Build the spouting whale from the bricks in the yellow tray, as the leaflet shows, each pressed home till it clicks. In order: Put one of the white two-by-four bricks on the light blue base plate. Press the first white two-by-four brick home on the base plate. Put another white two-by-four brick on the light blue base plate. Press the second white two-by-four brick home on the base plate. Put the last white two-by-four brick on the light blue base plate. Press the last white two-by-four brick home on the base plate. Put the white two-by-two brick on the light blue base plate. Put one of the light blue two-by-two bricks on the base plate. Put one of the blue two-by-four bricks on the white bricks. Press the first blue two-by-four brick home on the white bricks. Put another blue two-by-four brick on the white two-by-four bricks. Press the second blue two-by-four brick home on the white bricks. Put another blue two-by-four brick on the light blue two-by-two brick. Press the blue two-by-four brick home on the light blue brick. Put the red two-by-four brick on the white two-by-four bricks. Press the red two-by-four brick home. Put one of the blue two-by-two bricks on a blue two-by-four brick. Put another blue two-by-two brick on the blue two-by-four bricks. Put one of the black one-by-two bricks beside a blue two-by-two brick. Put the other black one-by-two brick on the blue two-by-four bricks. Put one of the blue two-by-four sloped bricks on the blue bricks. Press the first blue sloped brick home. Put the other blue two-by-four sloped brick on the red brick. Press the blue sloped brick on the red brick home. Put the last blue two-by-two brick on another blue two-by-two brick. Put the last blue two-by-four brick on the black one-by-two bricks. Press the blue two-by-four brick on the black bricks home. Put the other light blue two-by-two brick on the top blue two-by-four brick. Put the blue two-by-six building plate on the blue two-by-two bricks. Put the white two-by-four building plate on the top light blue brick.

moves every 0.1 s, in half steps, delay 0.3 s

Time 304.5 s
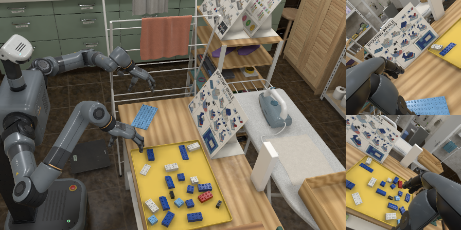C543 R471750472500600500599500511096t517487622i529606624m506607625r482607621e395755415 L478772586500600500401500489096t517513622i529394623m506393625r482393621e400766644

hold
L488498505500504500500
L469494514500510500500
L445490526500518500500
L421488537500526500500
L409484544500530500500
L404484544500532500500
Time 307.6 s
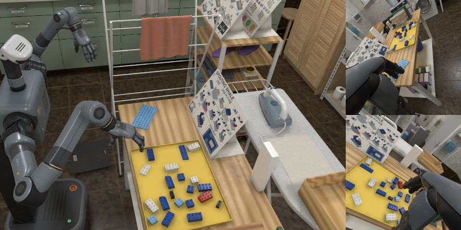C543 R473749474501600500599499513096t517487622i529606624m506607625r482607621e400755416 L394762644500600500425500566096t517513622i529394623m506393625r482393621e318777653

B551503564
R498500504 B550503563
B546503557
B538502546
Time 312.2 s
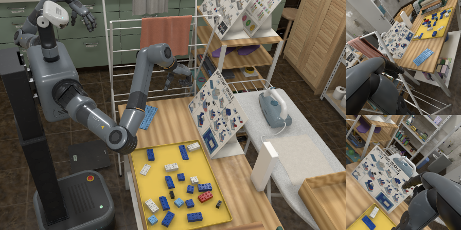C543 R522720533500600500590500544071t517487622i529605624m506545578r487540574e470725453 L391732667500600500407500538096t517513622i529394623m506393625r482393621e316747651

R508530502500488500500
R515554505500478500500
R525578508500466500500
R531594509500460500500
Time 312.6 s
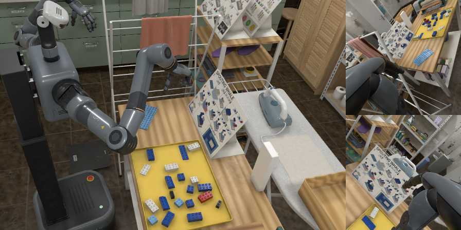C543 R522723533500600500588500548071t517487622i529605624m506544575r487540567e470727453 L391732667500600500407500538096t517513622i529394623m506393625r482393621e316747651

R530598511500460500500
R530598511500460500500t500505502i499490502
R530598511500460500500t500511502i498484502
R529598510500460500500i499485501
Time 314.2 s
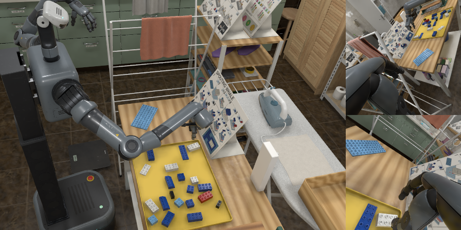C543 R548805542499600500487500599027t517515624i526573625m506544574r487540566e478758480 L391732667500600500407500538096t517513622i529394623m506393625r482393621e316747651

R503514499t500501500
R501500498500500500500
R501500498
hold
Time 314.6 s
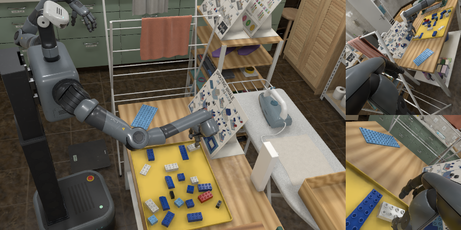C543 R551817543500600500473500596026t517517624i526575625m506544575r487540567e480759488 L392732667500600500407500538096t517513622i529394623m506393625r482393621e316747651

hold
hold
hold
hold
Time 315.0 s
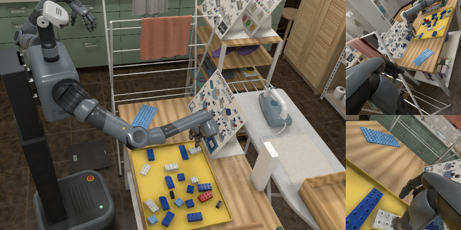C543 R551817543500600500473500596025t517517624i526575625m506544575r487540567e480759488 L392732667500600500407500538096t517513622i529394623m506393625r482393621e316747651

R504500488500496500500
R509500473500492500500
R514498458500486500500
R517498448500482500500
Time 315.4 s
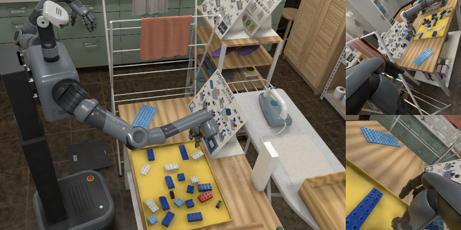C543 R551817542500600500473500596025t517517624i526575625m506544575r487540567e480758488 L391732667500600500407500538096t517513622i529394623m506393625r482393621e316747651

R514500453500486500500
R509500469500490500500
R504498484
hold
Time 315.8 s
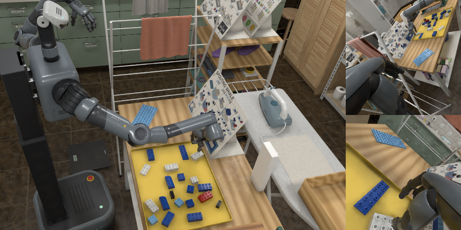C543 R554817533500600500463500593025t517517624i526575625m506544575r487540567e483754491 L391732667500600500407500538096t517513622i529394623m506393625r482393621e316747651

hold
hold
R504508493498496499500
R505518489498492499500
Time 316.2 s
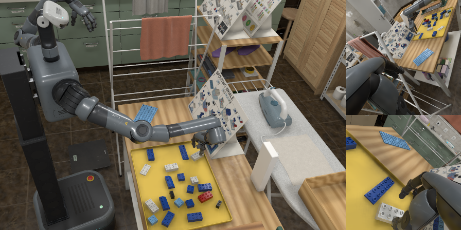C543 R555817530500600500460500592025t517517624i526575625m506544575r487540567e484753492 L391732667500600500407500538096t517513622i529394623m506393625r482393621e316747651

R503524495
R501524498
R500514500e508486524
R500504500500500500500e507484512
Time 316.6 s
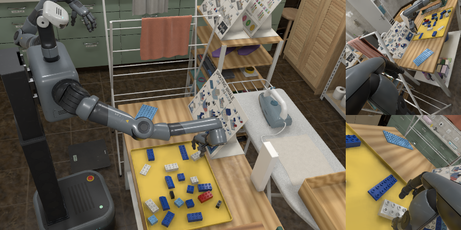C543 R556820528500600500457500590025t517517624i526575625m506544575r487540567e485751497 L391732667500600500407500538096t517513622i529394623m506393625r482393621e316747651

Rt500501500i500498500e506490501
R502508496t500505500i500495500
R499516497i500494500e506486543
R495516502t500505500i500494500e504498524
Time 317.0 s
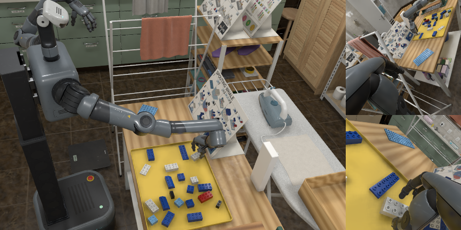C543 R556822528500600500457500590024t517518624i526574625m506544575r487540567e486749500 L391732667500600500407500538096t517513622i529394623m506393625r482393621e315747651

R496510503t500505500i500499500e495512491
Rt499505500e495514482
Rt500505499i499494499m500500499r500500499
Rt501510497i499486496m500500497r500500497
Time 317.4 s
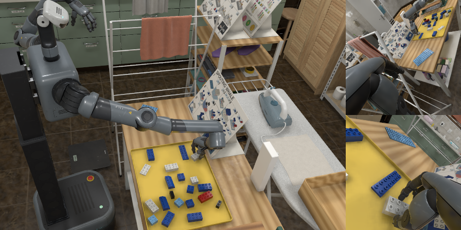C543 R555825528500600500457500590016t517523624i526569625m506544575r487540567e487748504 L391733667500600500407500538096t517513622i529394623m506393625r482393621e315747651

Rt502515495i499481494
Rt502517495m500500497r500500497
Rt503518496i499483495m500500497r500500497
R501494498t504518496i499482495m500500497r500500497
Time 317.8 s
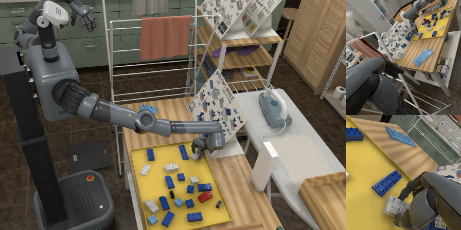C543 R555825528500600500457500590014t516525623i525566624m506544573r487540564e487749503 L392732667500600500407500538096t517513622i529394623m506393625r482393621e316747651

R504478500t504518495m500500497r500500497
R499464506500498500500i498481494m500500497r500500497
R477464520500494500500t504519495m500500497
R457470532500490500500i498481493m500500497r500501498
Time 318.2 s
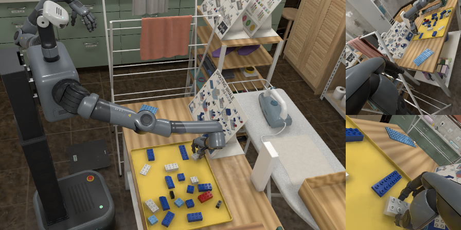C543 R556823528500600500457500590013t515525623i525567625m506544569r487540561e486749501 L392732667500600500407500538096t517513622i529394623m506393625r482393621e316747651

R443478543502488501500
R432490556502484501500m500501498r500501498
R422500562502480501500
R421502566502480501500
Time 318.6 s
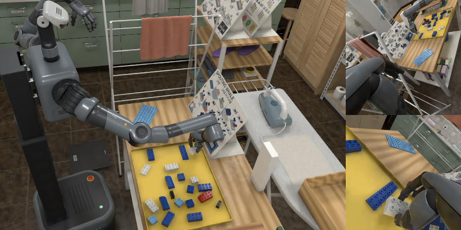C543 R546816536500600499450501586013t515525623i525566625m506544565r487541558e481755486 L391732667500600500407500538096t517513622i529394623m506393625r482393621e316747651

R421502566501480503500t505519495m500500499r500502499
R419502565501480503500
R419502565502480501500
R419502565502480501500
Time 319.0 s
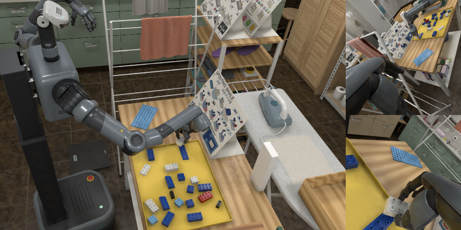C543 R531816549500600499438501579014t515525623i525566625m506545564r487542557e477761482 L391732667500600500407500538096t517513622i529394623m506393625r482393621e316747651

R421502566499480502500
R422502564499480502500
R420502563502480501500e498510521
R420502563502480501500
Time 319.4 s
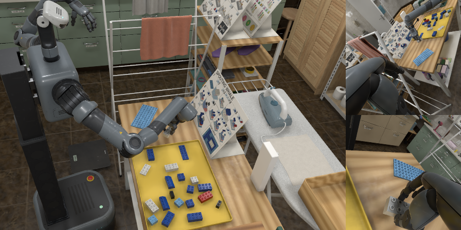C543 R513817563500600499427501568014t516525623i525566625m506545564r486543556e475765484 L391732667500600500407500538096t517513622i529394623m506393625r482393621e316747651

R422502564500482500500
R421504566500482500500
R430508555502482501500
R450516538502488501500
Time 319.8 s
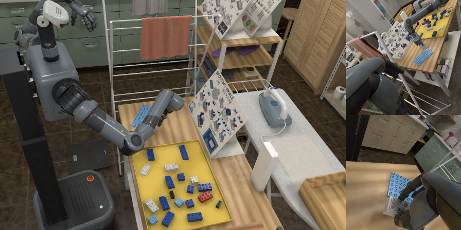C543 R495818577500600499418501557014t516525623i525566625m506545564r486543556e474768490 L391732667500600500407500538096t517513622i529394623m506393625r482393621e316747651

R473516522500494500500
R489508508
hold
R501500498502500501500
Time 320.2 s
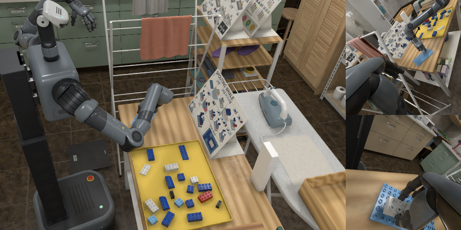C543 R483821587500600499412500548014t516525623i525566625m506545564r486543556e473771497 L391732667500600500407500538096t517513622i529394623m506393625r482393621e315747651

hold
hold
R500506500500502500500
R501512498499504502500
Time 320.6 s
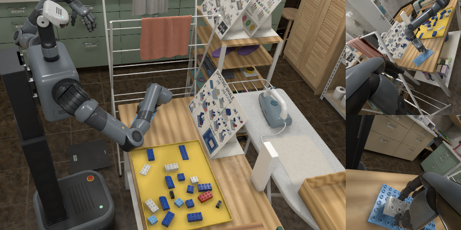C543 R483821587500600500412500548014t516525623i525566625m506545564r486543556e473771497 L391732667500600500407500538096t517513622i529394623m506393625r482393621e316747651

R501512498501504503500
R500508500
R500506500
R500508500t506519495
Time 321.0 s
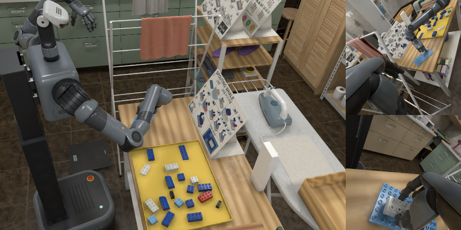C543 R484823587499600500413499550014t516525623i525566625m506545564r486543556e473772497 L391732667500600500407500538096t517513622i529394623m506393625r482393621e316747651

R500508500
R498508499
R499512497
R499516497
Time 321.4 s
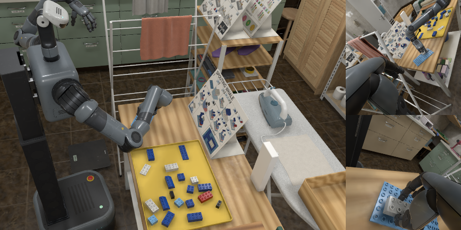C543 R484824587499600501414499550014t517525623i525566625m506545564r486543556e472772497 L391732667500600500407500538096t517513622i529394623m506393625r482393621e316747651

hold
hold
hold
R499506497t505521495i498479493
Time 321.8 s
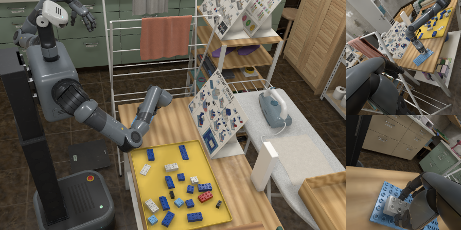C543 R484824587499600501414499550014t517525623i525566625m506545564r486543556e472772497 L391732667500600500407500538096t517513622i529394623m506393625r482393621e315747651

R499500497t505521494
R502498496t505522493i498479492
R500498496500502500500t505522494
R499502497
R500504500
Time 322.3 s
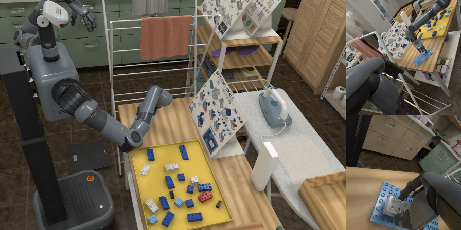C543 R484824587499600500414499550014t517525623i525566625m506545564r486543556e472772497 L392732667500600500407500538096t517513622i529394623m506393625r482393621e316747651

R500506500
R500510500
R500514500
R500516500
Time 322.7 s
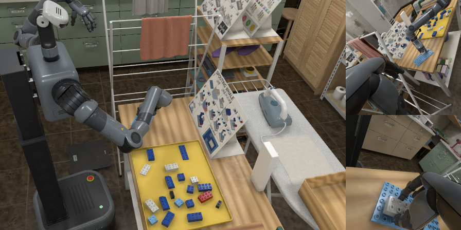C543 R484824586499600501414499551014t517525623i525566625m506545564r486543556e472772496 L391732667500600500407500538096t517513622i529394623m506393625r482393621e316747651

R500516500
hold
hold
R501508498t502511498i499489497
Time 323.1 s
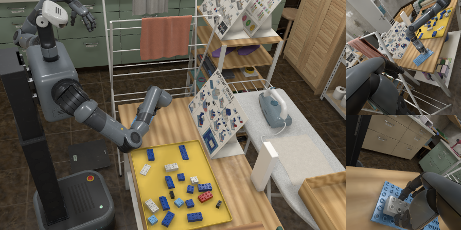C543 R484824587499600501414499551014t517525623i525566624m506545564r486543556e472772497 L391732667500600500407500538096t517513622i529394623m506393625r482393621e316747651

R501502498t500501500i500499500
R500500500t500499500i500501500
R500496500t500499500i500501500
R500488500t500498500i500501500
R500478500t500498500i500502500
R497472501t501497500i500503500
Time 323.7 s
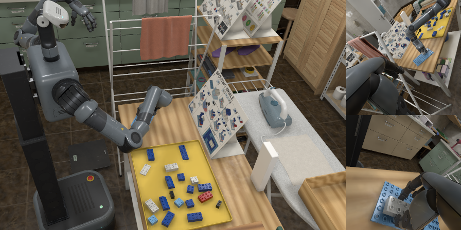C543 R484824586499600500414499551017t516523624i525568625m506545564r486543556e472772496 L391732667500600500407500538096t517513622i529394623m506393625r482393621e315747651

R491472505m500499504r500498504
R481482511501500503500t500499500i500502500m500499507r500497506
R472494515m500499507r500498507
R476504513i500501500m500500506r500499506
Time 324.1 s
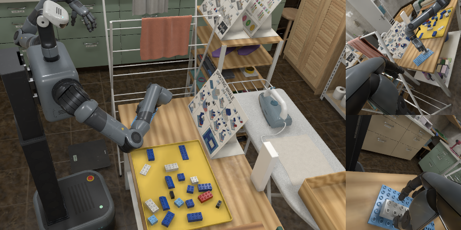C543 R483819587499600501414499551021t517520624i526571625m506544565r486543557e473771496 L391732667500600500407500538096t517513622i529394623m506393625r482393621e315747651

R486512506m500500504r500500504
R495516502m500501503
R500518500r500500501
R503522499m500500501r500500501
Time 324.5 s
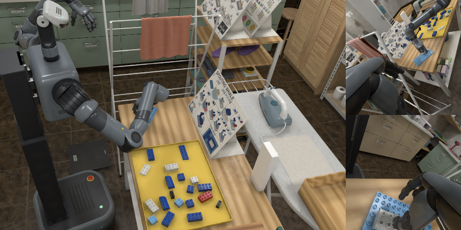C543 R478819590498600501414498551022t516520624i526572625m506543573r487540566e472772497 L391732667500600500407500538096t517513622i529394623m506393625r482393621e316747651

R504528500
R503536499
R504538497501500503500
R504538497
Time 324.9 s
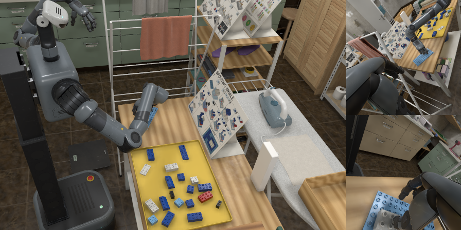C543 R478822590499600501414499551020t518521623i526572625m506544575r487540567e472773498 L391732667500600500407500538096t517513622i529394623m506393625r482393621e316747651

R504538497
hold
Rt497497502
R502534496t497496502
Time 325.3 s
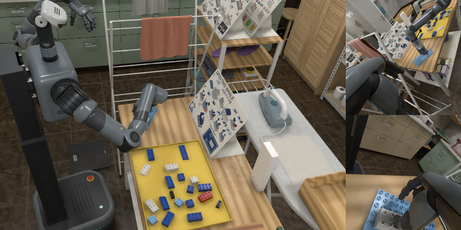C543 R479822590501600501414500551019t518522622i526572625m506544575r487540567e472773498 L390732667500600500407500538096t517513622i529394623m506393625r482393621e315747651

R499514497
R499490497t496492502i500504500
R503472495504504506500t498485501i501509500
R509460487503512504500t499482499i501514500
R517468461501530503500t501486499i501514500
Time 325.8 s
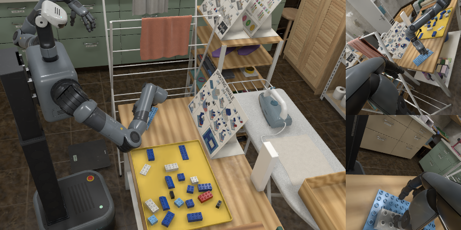C543 R478821589499600500414499551023t516519624i526573625m506544575r487540567e472773497 L391733667500600500407500538096t517513622i529394623m506393625r482393621e315747651

R527480442499546502500t502493499
R533492434499554502500 L501500498
R537500434499554502500t501500500
R535502435497554501500i500501500
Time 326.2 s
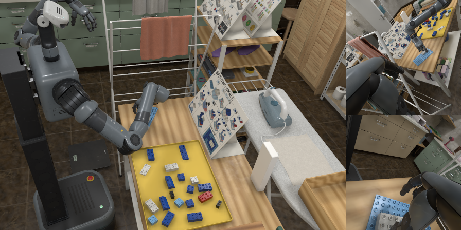C543 R481815584498600501424498565047t515502624i527588625m506544575r487540567e470772486 L391732667500600500407500538096t517513622i529394623m506393625r482393621e315747651

R531500437498554499500
R531498437498554499500
R535500435498554499500
R535502435500552500500
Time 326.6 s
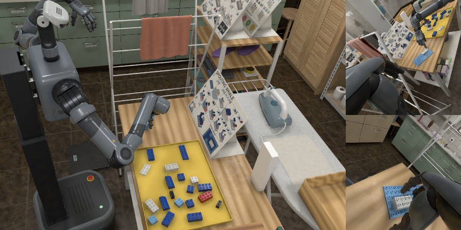C543 R490814567498600501462498592049t517502624i528591625m506544575r487540567e461771468 L392732667500600500407500538096t517513622i529394623m506393625r482393621e316747651

R535500435500552500500
R535500435497554501500
R532500435497554501500
R532500435498554499500
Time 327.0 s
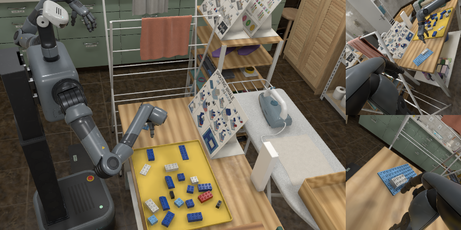C543 R496814555498600501497499600049t517502624i528591625m506544575r487540567e450768454 L392732667500600500407500538096t517513622i529394623m506393625r482393621e316747651

R535502435498554499500
R535502435498554499500e448512488
R534500436496554498500
R534500436496554498500
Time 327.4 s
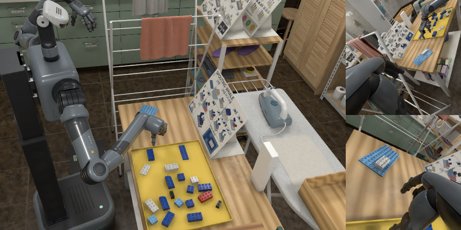C543 R504814540498600501538500592049t517502624i528591625m506544575r487540567e439767447 L391732667500600500407500538096t517513622i529394623m506393625r482393621e316747651

R534502436498554499500
R533502434498554499500
R533502434498554499500
R534502436498554499500
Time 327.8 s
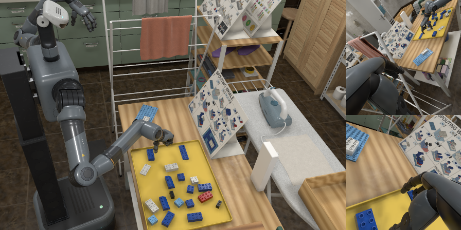C543 R512814524499600501576500565049t517502624i528591625m506544575r487540567e428771447 L391732667500600500407500538096t517513622i529394623m506393625r482393621e316747651

R532506440497552501500
R525514454497540501500
R517520470498526499500
R510514485498514499500
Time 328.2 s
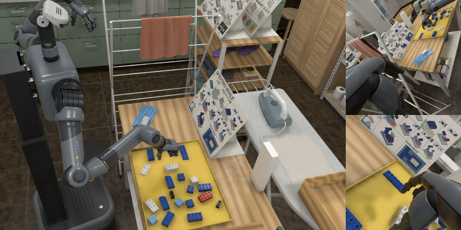C543 R519814509500600501596500529049t517502624i528591625m506544575r487540567e423775450 L391732667500600500407500538096t517513622i529394623m506393625r482393621e316747651

R502506496
hold
hold
R500512504
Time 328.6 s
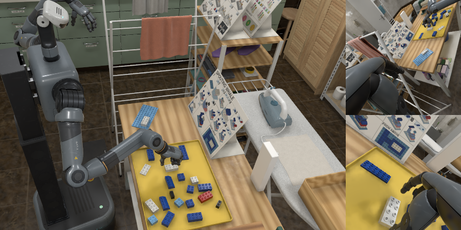C543 R522816505500600500599500516049t517502624i528591625m506544575r487540567e422778452 L392732667500600500407500538096t517513622i529394623m506393625r482393621e316747651

R498526508
R497530505
R499528502t500502500i500497500
R499526502t500504500i499495500
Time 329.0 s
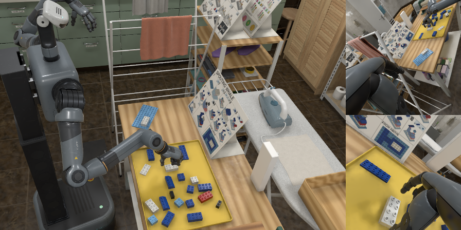C543 R522819506500600500599500516049t517502624i528591625m506544575r487540567e422779453 L392732667500600500407500538096t517513622i529394623m506393625r482393621e316747651

R499520502i499495500
R500512500t500504500i499495500
R500506500t500504500i499495500
Ri500495500
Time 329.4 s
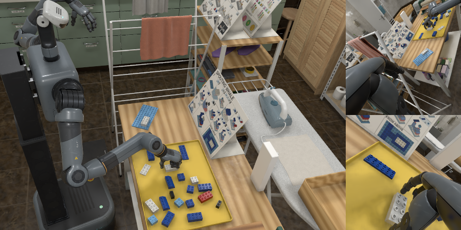C543 R521825506500600500599500516045t517504624i527587625m506544575r487540567e421780454 L392732667500600500407500538096t517513622i529394623m506393625r482393621e316747651

Rt500499500i500499500
Rt500507500i499492500m500500499r500500499
Rt501515500i499485499m500500497r500500497
Rt501520499i498481498
Ri499482497m500500497r500500497
R501496498t502520498i498480497m500500497r500500497
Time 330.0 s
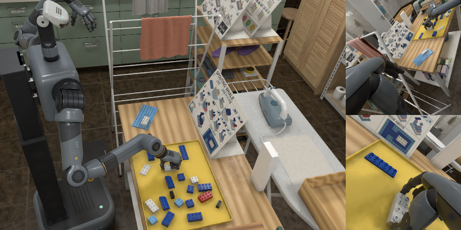C543 R521826506500600500599500516039t516507624i527582625m506544574r487540566e421780454 L392732667500600500407500538096t517513622i529394623m506393625r482393621e316747651

R501480498t503520498m500500497r500500497
R497462505500498500500t504520498m500500497r500500497
R482456531500488500500
R467460562500478500500m500500497r500501497
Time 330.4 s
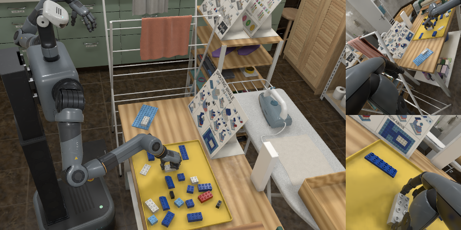C543 R521825506500600500599500516038t515508624i527581625m506544570r487540562e421780454 L392732667500600500407500538096t517513622i529394623m506393625r482393621e316747651

R458476580500472500500
R455490587500468500500m500500497r500501498
R451496590502468501500 L500500500
R451496590502468501500
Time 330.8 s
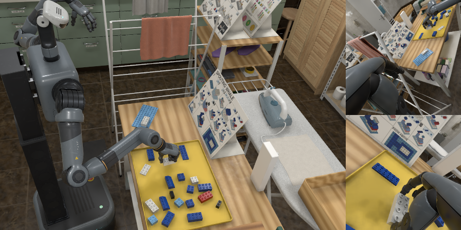C543 R517816515500600500596500527038t516508624i527581625m506544567r487541558e423779453 L392732667500600500407500538096t517513622i529394623m506393625r482393621e316747651

R453498591502468501500m500501499r500501499
R453498591502468501500e536506518
R451496590501468503500e539508521
R451496590500468500500
